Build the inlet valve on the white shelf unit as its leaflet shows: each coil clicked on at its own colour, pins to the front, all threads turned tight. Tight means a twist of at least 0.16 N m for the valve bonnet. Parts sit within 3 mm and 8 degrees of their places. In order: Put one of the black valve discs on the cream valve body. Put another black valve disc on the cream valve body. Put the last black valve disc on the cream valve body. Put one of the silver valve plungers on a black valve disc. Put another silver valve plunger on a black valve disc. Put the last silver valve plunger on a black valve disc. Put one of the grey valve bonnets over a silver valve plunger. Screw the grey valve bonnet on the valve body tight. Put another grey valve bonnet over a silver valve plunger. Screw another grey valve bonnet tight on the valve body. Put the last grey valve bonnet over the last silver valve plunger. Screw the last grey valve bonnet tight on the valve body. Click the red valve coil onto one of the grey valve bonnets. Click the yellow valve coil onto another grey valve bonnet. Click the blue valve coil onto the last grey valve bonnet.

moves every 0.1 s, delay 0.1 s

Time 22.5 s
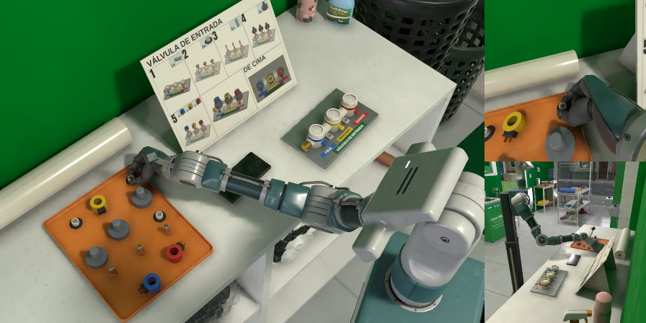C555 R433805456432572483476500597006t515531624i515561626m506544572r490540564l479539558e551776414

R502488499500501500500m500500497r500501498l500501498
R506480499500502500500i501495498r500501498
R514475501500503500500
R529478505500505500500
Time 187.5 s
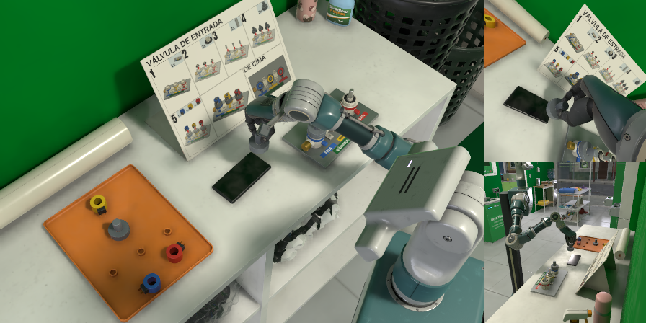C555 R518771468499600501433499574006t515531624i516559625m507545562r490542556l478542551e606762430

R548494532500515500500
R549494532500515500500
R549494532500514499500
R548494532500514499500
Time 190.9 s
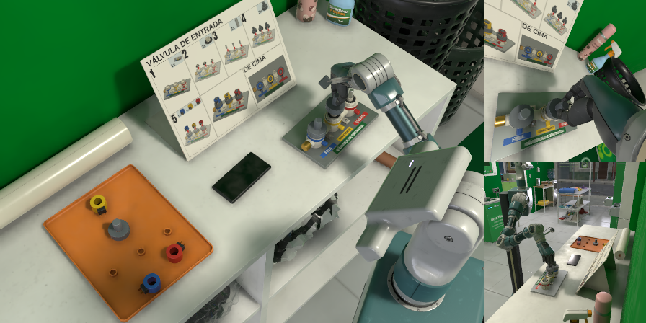C555 R565778501499600503477497597006t515531624i516559625m507545562r490542556l478542551e618767417

R500504499
R500504498
R500504498
R500505499
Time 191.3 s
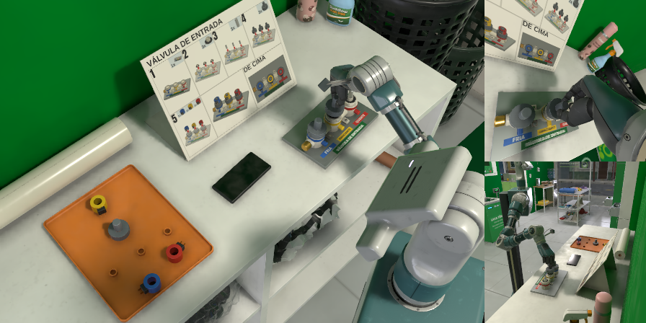C555 R565780501499600503477497597006t515531624i516559625m507545562r490542556l478542551e618767417

R500505499
R500505499
R500505499
R500505499
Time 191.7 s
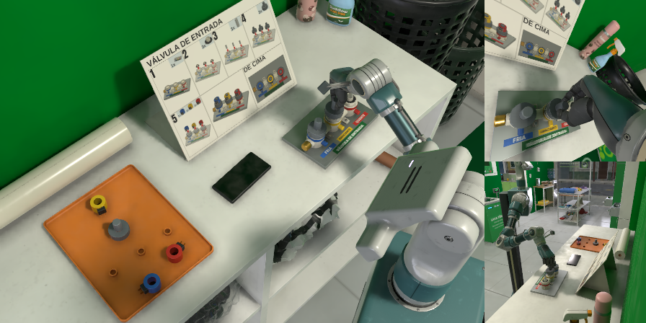C555 R565782501499600503477497597006t515531624i516559625m507545562r490542556l478542551e618768416

R500505498
R500504498
R500503499
hold
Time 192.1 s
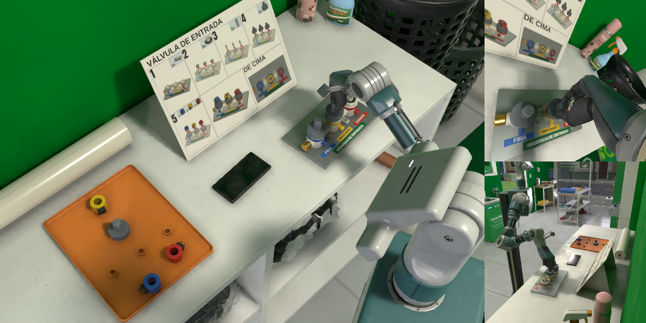C555 R565784501499600503477497597006t515531624i516560625m507545562r490542556l478542551e618769415

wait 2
Rt501507498i501493498m500500501r500500501l500500501
Rt500496500i500504500m500500502r500499502
Rt499495500i501505500m500500503r500499502l500499502
Rt494497500i505503500r500499502l501499502
Rt490501500i510499500m500500502r500500502
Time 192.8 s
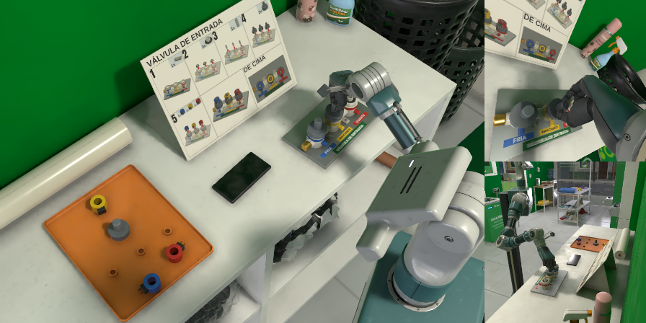C555 R565785501499600503477497597012t514527624i516563625m507545565r490541558l478541553e618769415

Rt488506500i512495500m500499502r500500502l501500502
Rt492507500i508493500
Rt499508500i502492499m500500502r500500501
Rt506511499i495489497r500500501l500500501
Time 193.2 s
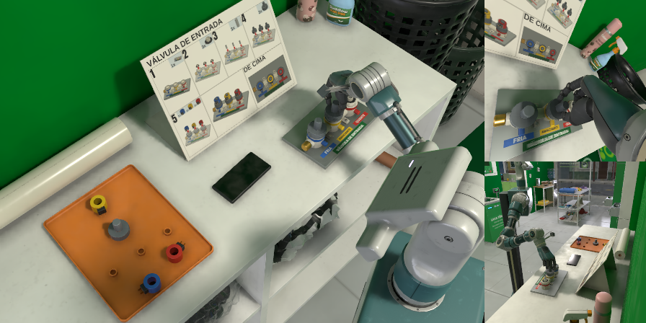C555 R565785501499600503477497597004t502533624i529558626m507544567r490541560l479541555e618769415

Rt509512498i493488496
Rt511508499i495492497
hold
Rt511508498i496492497r500500501
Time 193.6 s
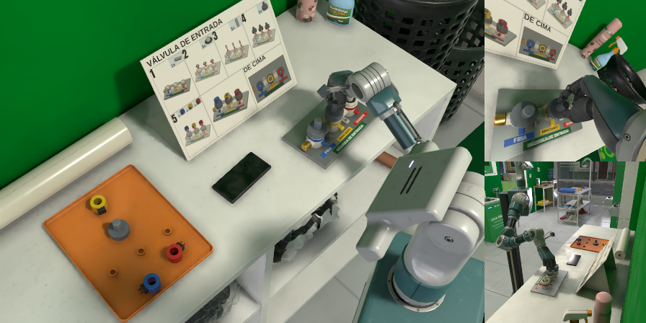C555 R565785501499600503477497597000t504535625i525554625m507545568r490541561l479541556e618769415

Rt511509497m500500501
Rt511510497i495492496l500500501
Rt511511497i495491496
Rt511512496
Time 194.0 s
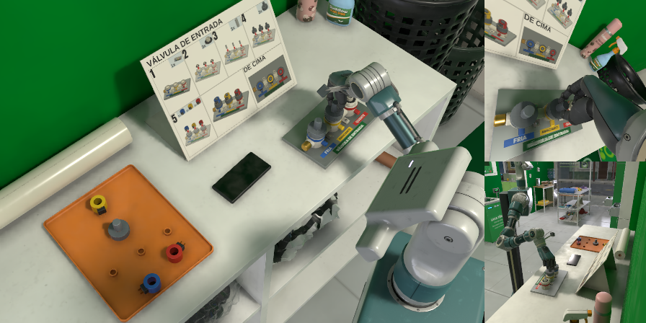C555 R565785501499600503477497597004t508532624i522557626m507545569r490541562l478541556e618769415

Rt511513496i497489496
Rt509514496
Rt504500500i498502500
Rt502497500i499504500
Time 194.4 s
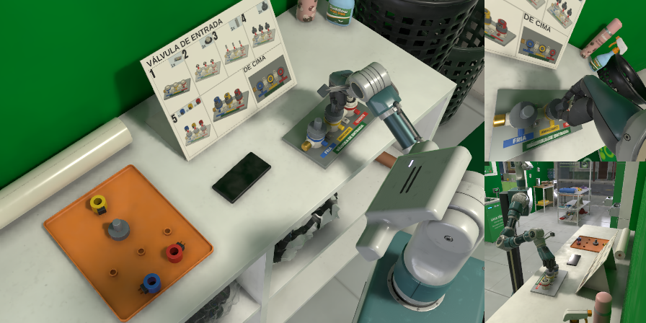C555 R565785501499600503477497597007t515530625i516559626m507545569r490541562l478541557e618769415

Rt502496500i500505500
Rt498497499i503503499
Rt491500500i508500500
Rt487504500i512496500
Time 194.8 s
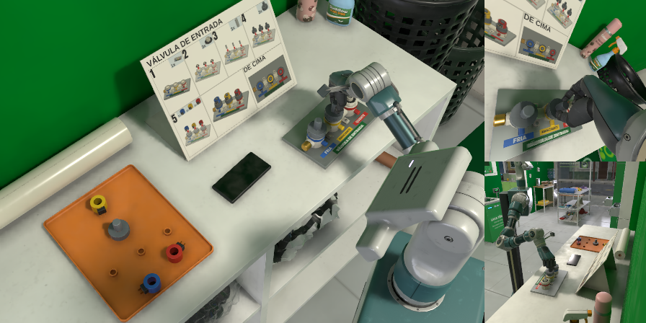C555 R565785501499600503477497597013t514527624i517564625m507545569r490541562l478541557e618769415

Rt488507500i511494500
Rt495508499i505493499
Rt503510499i497491498
Rt509512499i493488497
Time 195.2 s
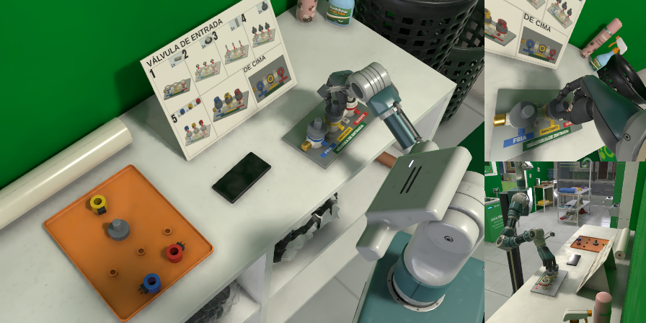C555 R565785501499600503477497597002t502534624i529557625m507545569r490541562l478541557e618769415

Rt511509499
Rt511508499
R500500499
Rt511509498i496492496
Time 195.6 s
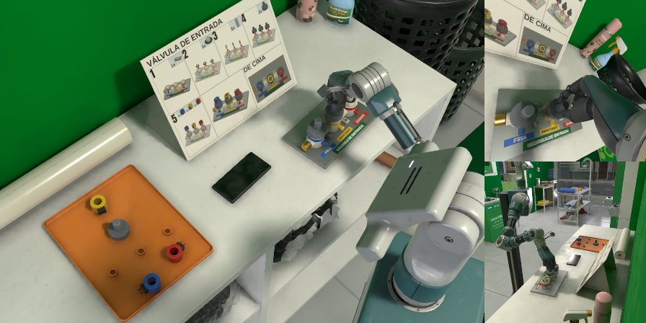C555 R565784501499600503477497597000t505534625i525555626m507545569r490541562l478541557e618769415

Rt511509497i495492496
Rt512510496i494491495
Rt512511496i495490496
Ri496489496
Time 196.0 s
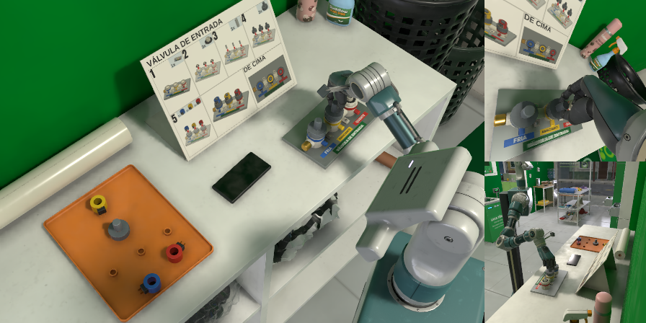C555 R565785501499600503477497597005t509532624i520558625m507545569r490541562l478541557e618769415

Rt510514496
Rt504500500i498501500
Rt503498500i500503500
Rt502496500i500504500
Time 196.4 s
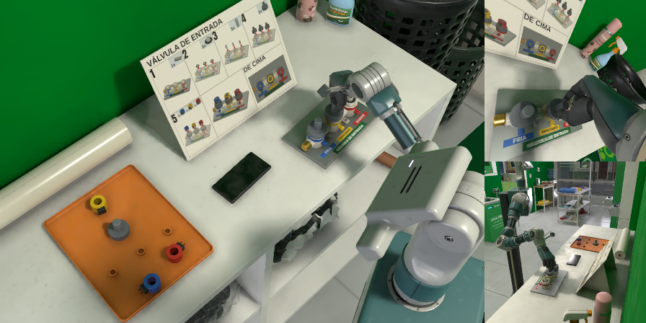C555 R565785501499600503477497597008t515530625i515561626m507545569r490541562l478541557e618769415

Rt500497499
Rt493499500i505501500
Rt488503500i511498500
Rt487506500i513495499
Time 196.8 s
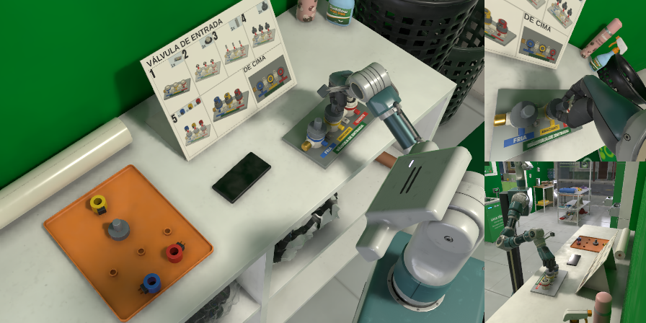C555 R565785501499600503477497597012t512527624i519563626m507545569r490541562l478541557e618769415

Rt492507499i508493499
Rt500509499i500491498
Rt507511499i495489497
Rt510512499i494488497
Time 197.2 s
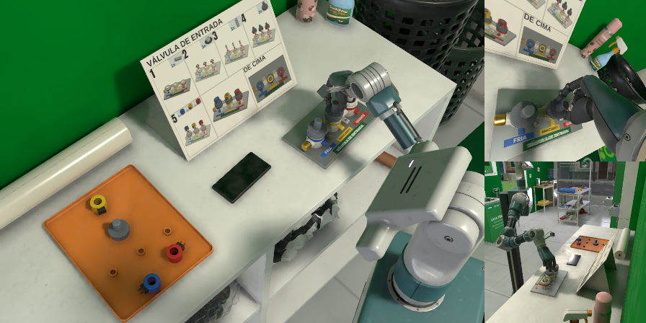C555 R565785501499600503477497597000t503535624i528555624m507545569r490541562l478541557e618769415

Rt511508500i495492498
Rt510508499
Rt511508498i495492496
Rt511509497i495492496
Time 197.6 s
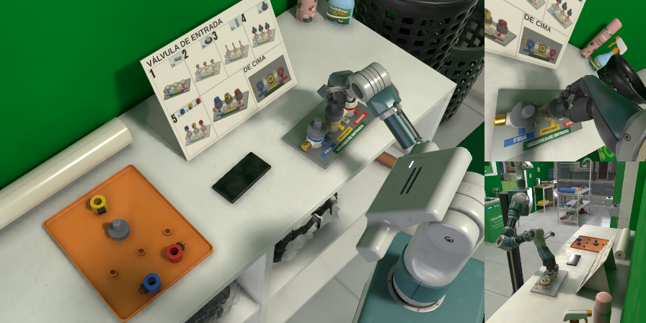C555 R565784501499600503477497597000t505534625i525555626m507545569r490541562l478541557e618769415

Rt512510497i495492496
Rt512511496i496491496
Ri496490496
Rt510513496
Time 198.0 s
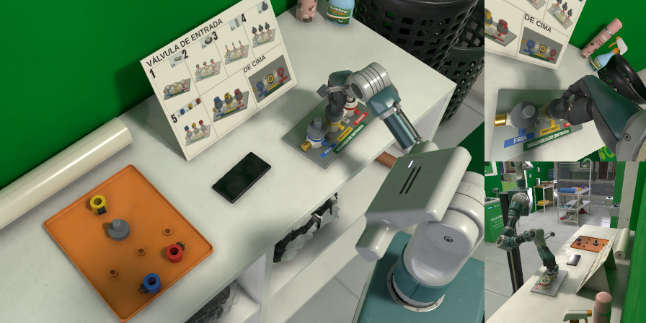C555 R565785501499600503477497597005t510531625i520558626m507545569r490541562l478541557e618769415

hold
Rt503500500i499502500
Rt502496500i499505500
Rt501496500
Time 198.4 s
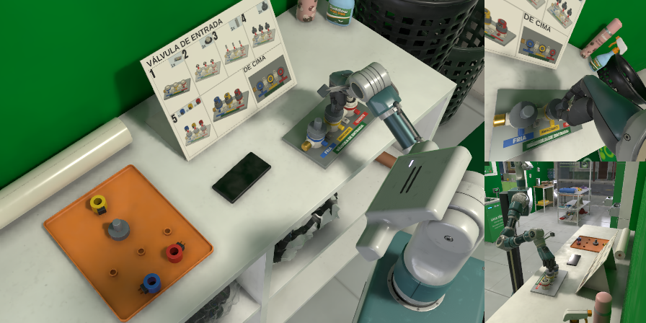C555 R565785501499600503477497597008t515530625i516561626m507545569r490541562l478541557e618769415

R500500499t496497499i503502499
Rt490501500i509499500
Rt486505500i512496500
Rt489507500i511494500
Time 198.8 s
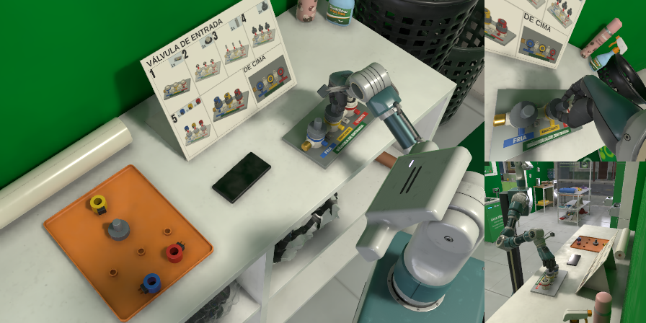C555 R565785501499600503477497597012t509527625i522563626m507545569r490541562l478541557e618769415

Rt497508499i504493499
Rt505511499i497490498
Rt510512498i493487496
Rt511508499i494491497
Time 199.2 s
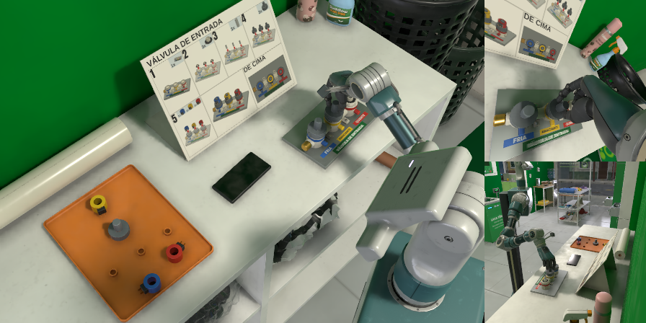C555 R565785501499600503477497597000t503535624i527554625m507545569r490541562l478541557e618769415

hold
Rt511508499i496492497
Rt511509498i496492497
Rt512510497i496492496
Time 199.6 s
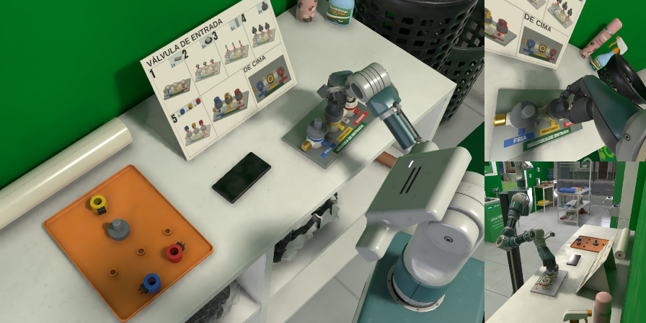C555 R565785501499600503477497597002t505534625i524555625m507545569r490541562l478541557e618769415

Rt512511496i496491495
Ri496490496
Rt510513496i496489496
Rt509514496
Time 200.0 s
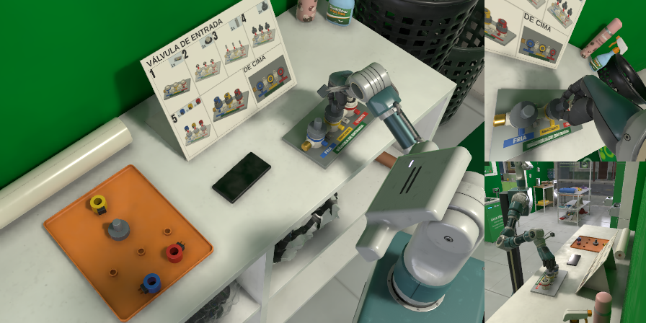C555 R565785501499600503477497597006t511531624i519559626m507545569r490541562l478541557e618769415

Rt504500500i498501500
Rt503497500i500503500
Rt502496500i499505500
Rt499497499i501503499
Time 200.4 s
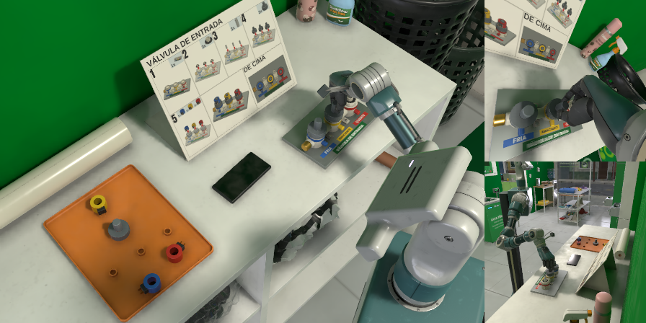C555 R565785501499600503477497597010t516529625i516562626m507545569r490541562l478541557e618769415

Rt492500500i506501500
Rt487504500i511497500
Rt487506500i512494500
Rt494507499i507493499
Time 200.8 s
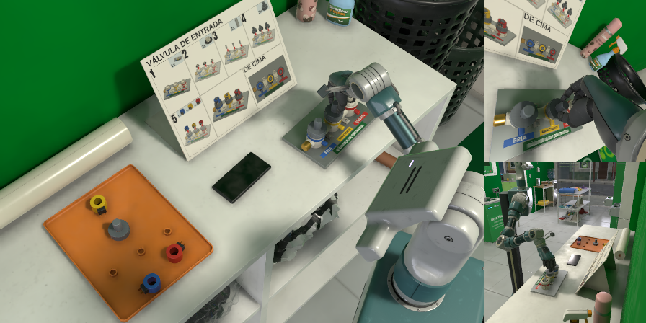C555 R565785501499600503477497597010t506529625i524562626m507545569r490541562l478541557e618769415

Rt502509499i500491498
Rt508512499i494488497
Rt510512499i494488497
Rt511508499i496492498
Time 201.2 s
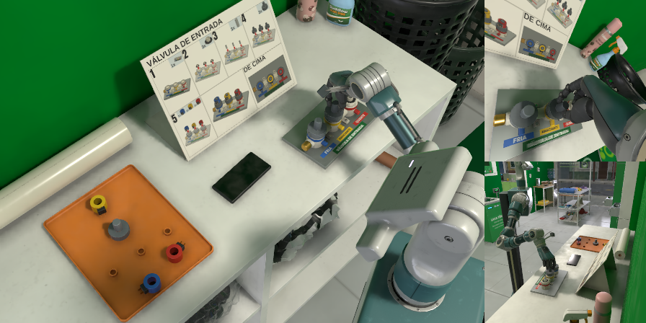C555 R565785501499600503477497597000t504535624i526554625m507545569r490541562l478541557e618769415

Ri496492497
Rt511508498i495492496
Rt511509497i494492496
Rt512510497
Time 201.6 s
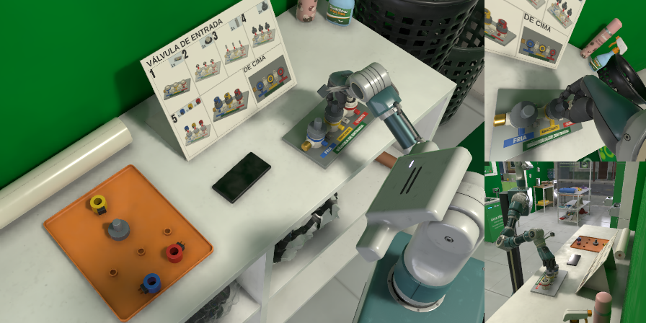C555 R565785501499600503477497597002t506533625i524555626m507545569r490541562l478541557e618769415

Rt512512496i496491496
Rt511513496i497490496
hold
Rt508514496
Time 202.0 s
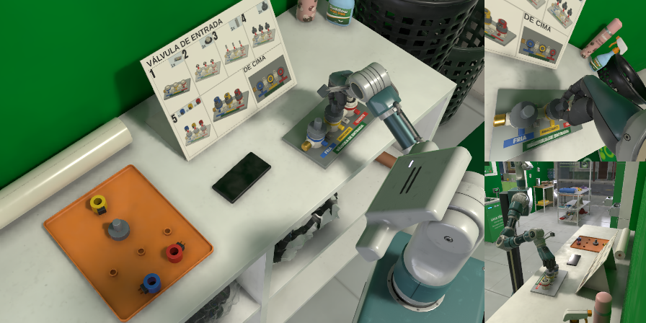C555 R565785501499600503477497597006t512531625i518559626m507545569r490541562l478541557e618769415

Rt503499500i498502500
Rt503496500i498505500
Rt501496499
Rt496498499i504502499
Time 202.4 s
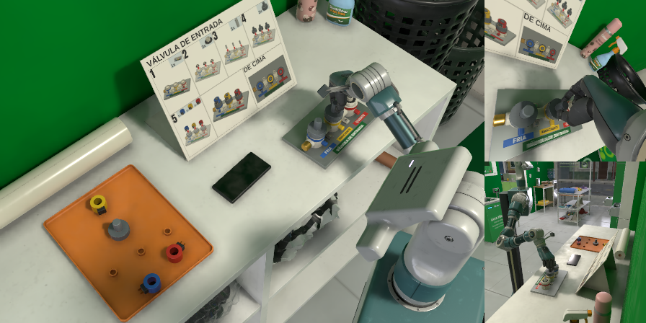C555 R565785501499600503477497597010t516528625i516562626m507545569r490541562l478541557e618769415

Rt489502500i510499500
Rt486505500i512495500
Rt490507500i509493500
Rt498509500i502492499
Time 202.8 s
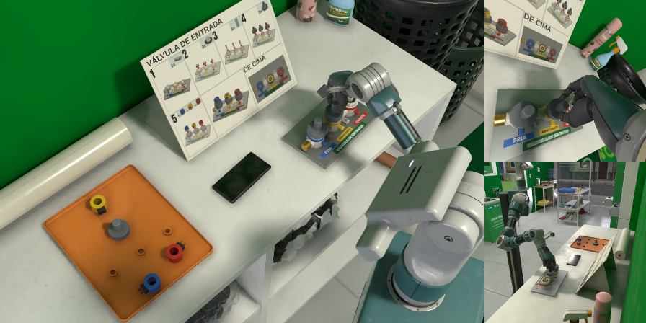C555 R565785501499600503477497597008t503530624i527560626m507545569r490541562l478541557e618769415

Rt506511499i496489497
Rt510512498i493488496
Rt511508499i495492497
Rt511507499
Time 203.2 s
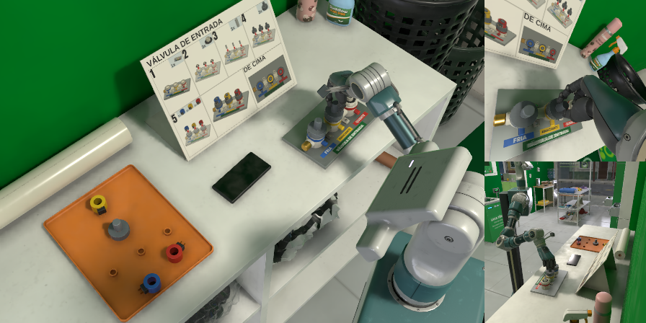C555 R565785501499600503477497597000t503536624i526554625m507545569r490541562l478541557e618769415

Ri496492497
Rt512509497
Rt512510497i495491496
Rt512510496i495491495
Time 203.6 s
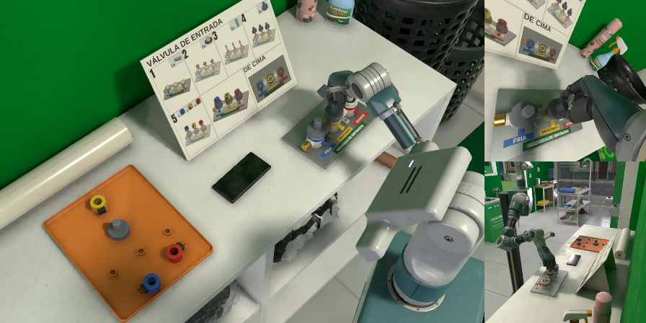C555 R565785501499600503477497597002t506534624i524556626m507545569r490541562l478541557e618769415

Rt512511496i495490495
Rt512513496i497489496
hold
Rt505500500i499501500
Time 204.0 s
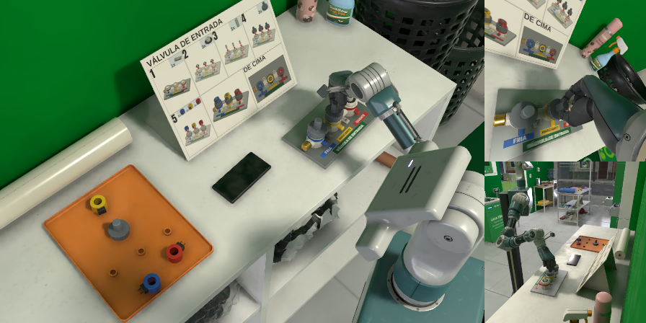C555 R565785501499600503477497597006t513531624i516559626m507545569r490541562l478541557e618769415

Rt503497500i499504500
Rt502496500i499504500
Rt498497500i502503500
R500500499t491500500i508500500
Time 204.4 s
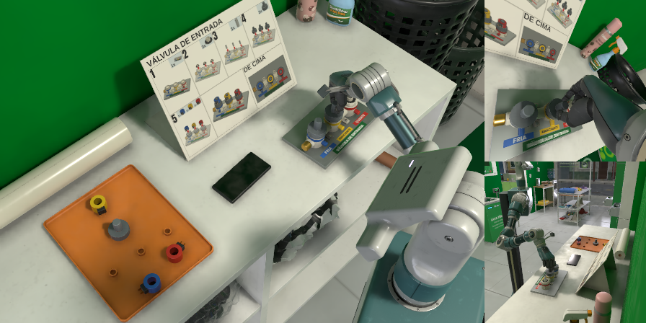C555 R565785501499600503477497597012t516527624i515563626m507545569r490541562l478541557e618769415

Rt487504500i512496500
Rt488507500i511494500
Rt495508499i505493499
Rt503510499i498490498
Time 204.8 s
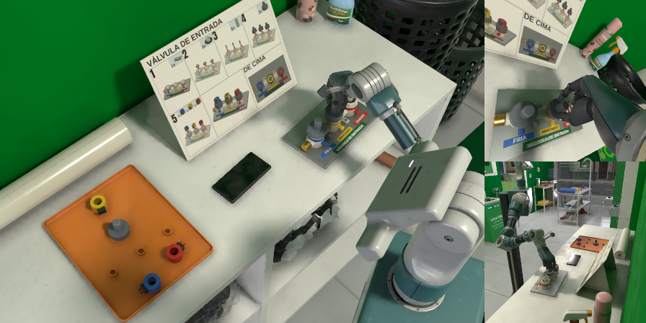C555 R565785501499600503477497597006t502531625i529559626m507545569r490541562l478541557e618769415

Rt509512498i494488496
Rt511508499i494491497
hold
Rt511508499
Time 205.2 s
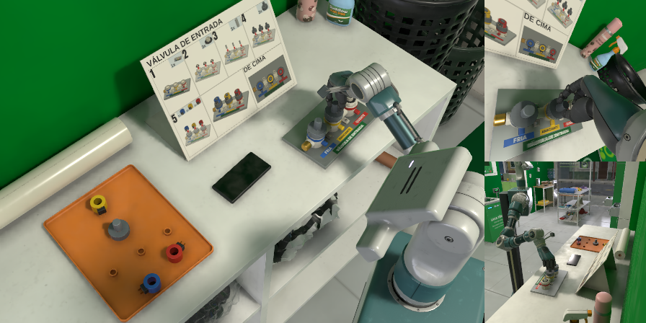C555 R565785501499600503477497597000t504535624i525555625m507545569r490541562l478541557e618769415

Rt511509498i496492496
Rt511509497i495491496
Rt512510497i495491496
Rt512511497i495490496
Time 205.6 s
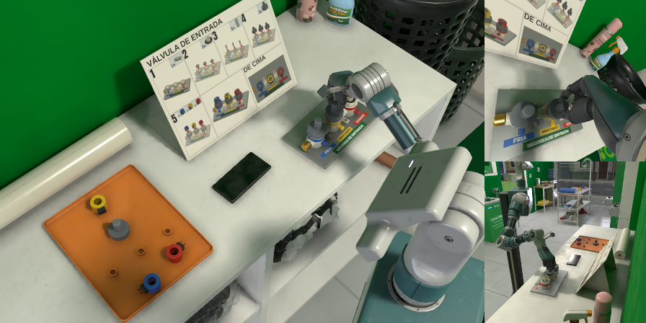C555 R565785501499600503477497597003t507533624i522557626m507545569r490541562l478541557e618769415

Rt512512496
Rt511514496
Rt506501500i499500500
Rt503498500i499503500
